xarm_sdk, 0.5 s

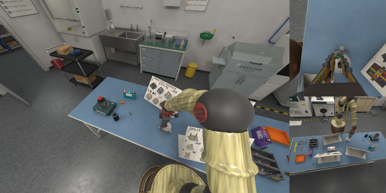R 461 140 120, 0 0 -100, 99 16 0, 19. Base. Camera 53 211 922, 65 15 -75, 22 -97 0
arm.set_servo_cartesian([460.8, 139.7, 119.7, 179.9, 0.3, 99.1])
arm.set_gripper_position(122)
base.move(0.0, 0.0, 0.0)

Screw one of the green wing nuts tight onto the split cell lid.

arm.set_servo_cartesian([460.5, 138.7, 119.4, 180.1, 0.2, 165.0])
base.move(0.0, 0.1, 0.0)
